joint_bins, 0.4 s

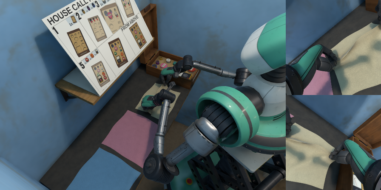R joints 44 12 -49 95 23 -73 28, 522 57 58, -3 7 -100, 90 44 1, 0, tips 12 47 124, 22 45 124, 6 59 125, -10 43 56, -22 41 51. L joints 10 47 -27 129 10 -86 70, 431 229 35, 2 -5 -100, -90 -44 0, 0, tips 17 -45 122, 24 -58 126, 6 -61 123, -10 -43 56, -22 -42 51. Torso joints 234. Base. Camera -109 601 912, 56 -34 -76, -54 -84 -3

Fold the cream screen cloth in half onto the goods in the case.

128 128 128 128 128 128 128 1 128 128 128 128 128 128 128 128 128 128 128 128 128 128 128 125 133 139 136 139 127 128 0 128 127 128 128 128 128 128 128 128 128 128 128 128 128 128 128 128 128 128
